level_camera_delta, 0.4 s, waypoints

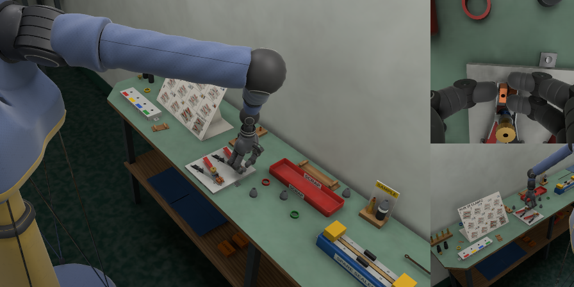R 149 1128 1246, 0 100 0, -79 -1 -62, 9, tips 0 -17 158, 15 15 160, -15 16 160. Base. Camera 1163, 2 63 78, 100 -2 0

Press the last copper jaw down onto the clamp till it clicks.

R498514499499501499501t500500500i500500500m500499500 B500500500
